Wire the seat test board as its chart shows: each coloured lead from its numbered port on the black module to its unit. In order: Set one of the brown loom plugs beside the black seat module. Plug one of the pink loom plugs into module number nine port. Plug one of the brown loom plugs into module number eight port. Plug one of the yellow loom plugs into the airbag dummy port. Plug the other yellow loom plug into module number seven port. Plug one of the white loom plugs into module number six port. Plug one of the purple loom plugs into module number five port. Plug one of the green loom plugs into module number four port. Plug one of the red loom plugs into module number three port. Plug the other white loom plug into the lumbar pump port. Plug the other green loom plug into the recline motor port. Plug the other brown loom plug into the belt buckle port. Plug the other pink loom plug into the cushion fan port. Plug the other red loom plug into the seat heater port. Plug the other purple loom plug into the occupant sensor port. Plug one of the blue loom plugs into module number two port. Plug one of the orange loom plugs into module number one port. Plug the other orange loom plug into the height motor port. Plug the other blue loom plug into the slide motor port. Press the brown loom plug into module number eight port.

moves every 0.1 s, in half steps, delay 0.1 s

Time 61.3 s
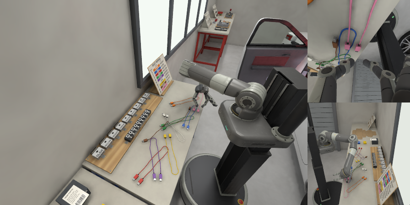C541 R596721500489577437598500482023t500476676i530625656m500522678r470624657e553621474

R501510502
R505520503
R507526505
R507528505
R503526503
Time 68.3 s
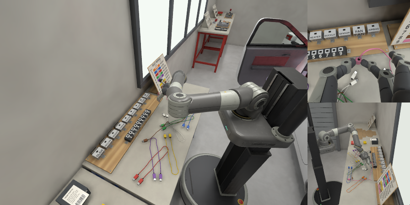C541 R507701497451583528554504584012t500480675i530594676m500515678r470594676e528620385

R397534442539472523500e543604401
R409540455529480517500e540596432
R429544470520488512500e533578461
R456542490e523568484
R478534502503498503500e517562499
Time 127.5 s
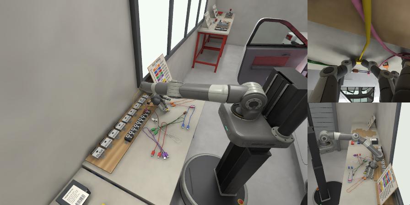C541 R523733501564577491516499599013t500481675i530619661m500516677r470610669e530635436

R500488497
R499466496
R498448494501500507500i500492505r500496502e487452472
R495436491505500519500t500509497i500492505m500487495r500495503
R496430485509502526500t500505498i500492505m500492497r500494503
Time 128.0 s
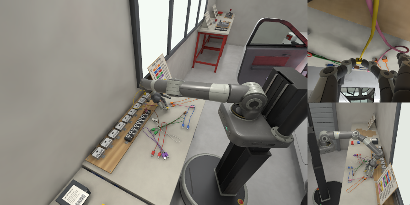C541 R522725500560580491516499599013t500481675i530610668m500516677r470606671e529629432

R490428478511502532500t500507498i500492505m500490497r500495503
R485428469513504538500t500508497i500492505m500487495r500496502e504392412
R480426460515506544500t500509497i500492504m500486495r500496502
R471426454515510547500t500506498m500491497
R460432450515512547500r500497501
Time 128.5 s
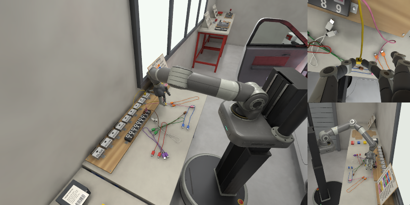C541 R517706492526597500521494598013t500480676i530598675m500517678r470599675e529599410

R446450449518516545500i500497501
R430470449520520543500r500498501e529458412
R420492452522518544500t500507498i500499500m500489496r500497501e523484414
R419506460524514542500t500508497m500487495r500498501e522492426
R430512467520508538500t500510496m500485494e520490448
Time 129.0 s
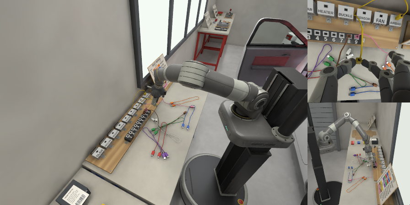C541 R498697479485597518539489591014t500480676i530594676m500517678r470595676e538581387

R440512471519506533500t500511496m500483493
R446514474520504530500t500513495m500481492
R450520476518502529500m500480492e497556436
R451524478515502529500e491594419
R448524480515502529500
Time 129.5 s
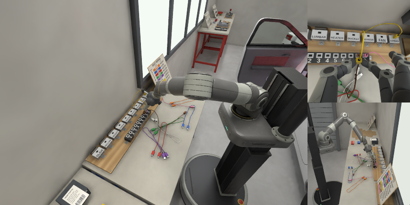C541 R482700472459584536548487587012t500481675i530594676m500516678r470595676e540585372

R454538488515500524500
R462560495512500521500
R472560500e496618470
R483544501504498505500e499580486
R494524502
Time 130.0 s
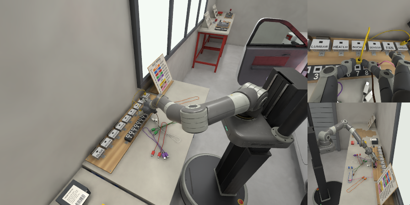C541 R472712470447572544551487585012t500481675i530594676m500516678r470595676e539614358

R498510501t500510496m500484493r500499500
Rt500506498i500499501m500490497
R499502498t500505498m500492497
hold
Ri500501500
